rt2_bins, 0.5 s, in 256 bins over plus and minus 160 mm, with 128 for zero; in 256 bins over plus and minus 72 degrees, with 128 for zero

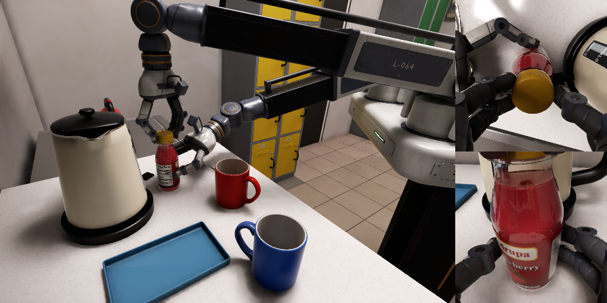R 692 335 52, 48 80 -37, 86 -52 0, 47, tips 0 -33 145, 12 30 147, -12 31 146. L 695 339 149, 0 0 -100, 48 88 0, 32, tips 0 27 145, 12 -22 146, -12 -21 146. Camera 439 823 364, 19 -88 -44, -98 -22 2

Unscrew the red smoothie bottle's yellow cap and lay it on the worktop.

0 128 128 128 128 128 128 191 128 128 128 128 128 128 128 128 128 128 129 128 129 128 184 224 128 125 126 128 131 127 128 130 127
